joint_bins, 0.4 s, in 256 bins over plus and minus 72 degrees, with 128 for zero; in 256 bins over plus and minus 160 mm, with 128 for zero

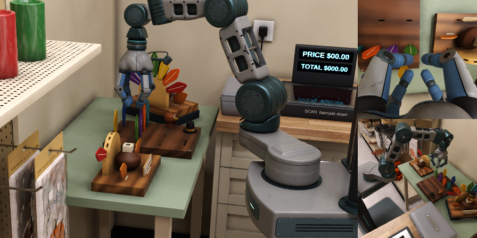R joints 67 -30 21 86 -22 74 -48, 473 -347 164, 2 11 -99, 84 53 8, 28, tips 0 -24 158, 24 0 158, 0 24 158, -25 0 157. Torso joints 581. Camera 461 1396 721, -7 -94 -33, -100 6 4

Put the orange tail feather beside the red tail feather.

131 151 145 110 102 127 128 45 128 128 128 128 128 128 128 128 128 128 128 128 128
